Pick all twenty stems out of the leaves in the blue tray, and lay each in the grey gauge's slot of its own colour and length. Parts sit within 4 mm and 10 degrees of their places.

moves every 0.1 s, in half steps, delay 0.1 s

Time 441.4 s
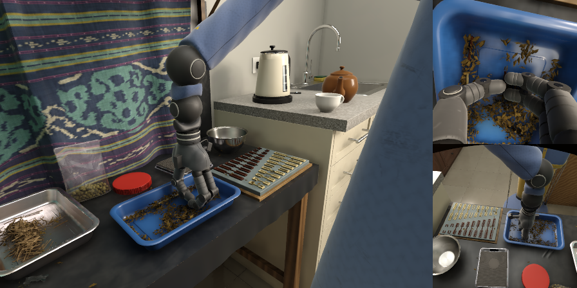C520 R481597396499600500578500437000t500490659i515509661m485509661e557446440

Rt500505496i500495497m500496497
Rt500505497
hold
hold
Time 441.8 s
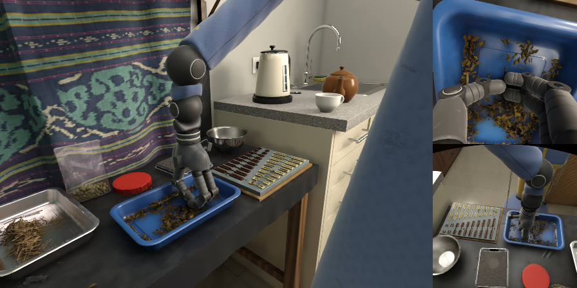C520 R481597396499600500578500437000t500490659i515509660m485509660e557446440

hold
R500498497
R500484497t500504498i500496498m500496498
R502466501
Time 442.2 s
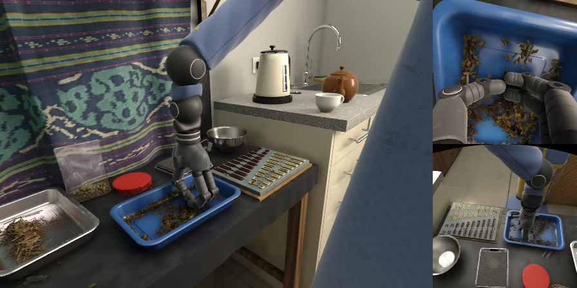C520 R481597396499600500578500437000t500490659i515509660m485509660e557446440

R510442513501492498500t500503498
R523432529501482498500i500497499m500497499e544448499
R544446557500468497500e565452508
R563472585498456496500e579464516
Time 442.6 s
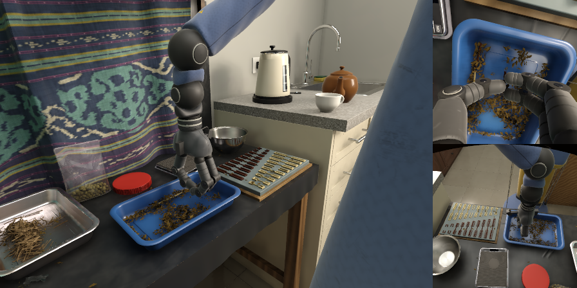C520 R484587400500600500581500442000t500490659i515509660m485509660e563438439

R573486598497448495500e584474520
R573486601498446496500e592502532
R573486598499446494500e599520539
R573490598501448496500e593532537
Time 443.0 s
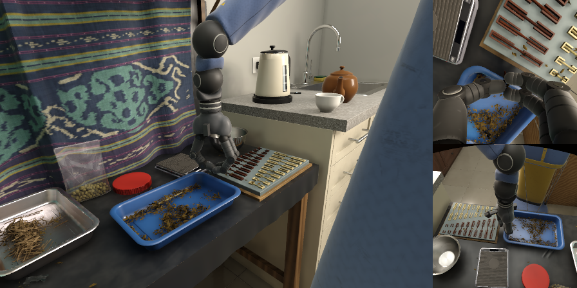C520 R498583419502600499597498474000t500490659i515508661m485508661e582432444

R573494598501446496500t500503499e594540536
R573498598502446494500e588540531
R573502598502446494500e583544527
R573504598504446495500e575530518
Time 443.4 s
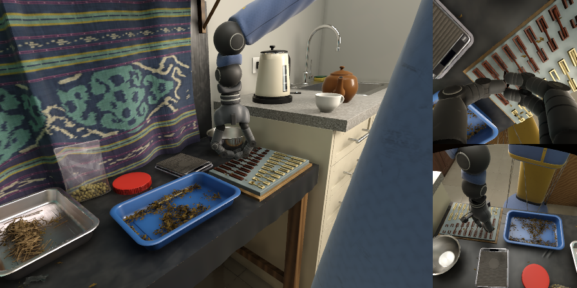C520 R512582438505600500600495508000t500490659i515508661m485508661e602439451

R573508595504448495500e576536517
R571506594504448495500e571532513
R569510590504450495500
R559508580505456497500e552520505
